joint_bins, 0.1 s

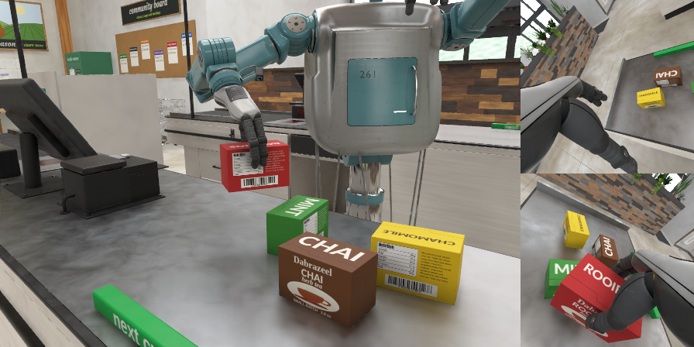R joints 32 59 -21 95 71 -67 3, 499 -379 169, -4 14 -99, 97 25 0, 64, tips 15 9 124, 21 88 125, 4 88 125. L joints 112 1 -75 81 -109 101 -105, 469 -56 440, 0 0 -100, -100 0 0, 96, tips 15 12 123, 21 -106 124, 4 -106 125. Torso joints 457. Camera 1228 -390 317, -97 3 -25, 4 100 -3

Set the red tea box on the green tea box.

137 121 124 119 134 122 111 130 128 128 128 128 128 128 128 128 128 128 128 128 128 128 128 128 255 128 128 128 128 128 128 128 128 128 128
